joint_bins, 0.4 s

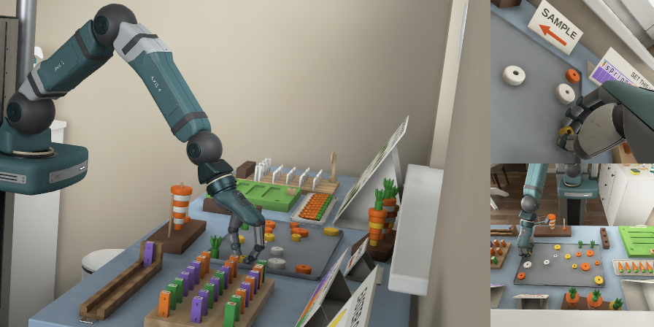R joints 20 42 95 7 0, 667 -200 20, 0 0 -100, 94 -33 0, 10, tips 16 36 124, 24 59 125, 6 61 125. Torso joints 487. Base. Camera 1016 -1806 515, -22 96 -18, 97 24 10

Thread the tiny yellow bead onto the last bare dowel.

128 128 128 128 128 0 128 127 129 128 128 128 128 128 128 128 128 128 128
